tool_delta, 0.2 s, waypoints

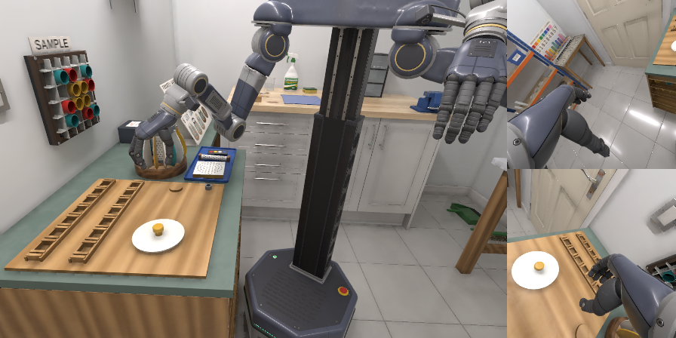R -247 326 673, 1 100 -2, -89 0 -46, 47, tips 15 15 124, 21 77 125, 4 77 125, -12 77 122, -28 78 109. L 335 127 462, 0 100 0, 55 0 83, 96, tips 15 12 123, 21 -106 124, 4 -106 125, -13 -107 122, -28 -104 102. Base. Camera 485, 2 44 90, 100 -5 0

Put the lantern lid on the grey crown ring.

R542509527500500504486t501506499i500495499m500497500r500499500l500500500 L500500500 B500500500
